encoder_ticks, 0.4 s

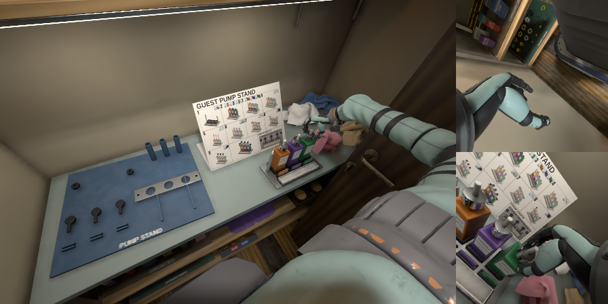R joints -12 80 4 78 110 -52 -9, 369 -635 984, -2 0 -100, 100 -1 -2, 43, tips 13 11 105, 20 67 105, 5 68 106. L joints -38 8 -3 86 10 -45 1, 23 325 612, -48 23 -85, -86 5 50, 39, tips 13 -4 104, 12 -75 105, 6 -36 62. Torso joints 352. Base. Head -31 46. Camera 74 -44 1482, 57 -36 -74, -52 -85 2
1916,2959,2093,2931,3299,1451,1948,43,13,11,105,20,67,105,5,68,106,1614,2135,2009,3026,2162,1538,2057,39,13,-4,104,12,-75,105,6,-36,62,352,0,0,2048,1691,2572

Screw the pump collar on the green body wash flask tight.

2226,2857,2046,2577,3588,913,1427,44,13,12,105,20,67,105,5,68,106,1615,2136,2009,3025,2163,1538,2057,39,13,-4,104,12,-75,105,6,-36,62,352,0,0,2048,1691,2572
